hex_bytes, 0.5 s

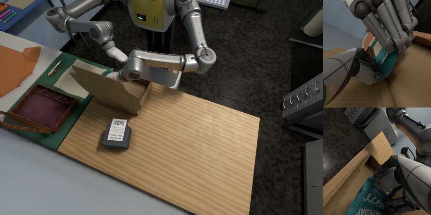R -215 686 546, -12 94 -32, 93 -1 -37, 0, tips 18 47 133, 26 63 136, 4 63 137, -12 54 131. L -258 703 438, -26 93 -27, 90 13 -41, 1, tips 18 -46 133, 26 -63 137, 7 -64 137, -11 -55 132. Base. Camera 812, 1 90 43, 100 -1 0

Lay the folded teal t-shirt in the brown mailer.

85690A8F08487FF83FFFF80080080080080080080080080080080080084D90D89E88A80E849FFF800800800800800800800800800800800800800800800
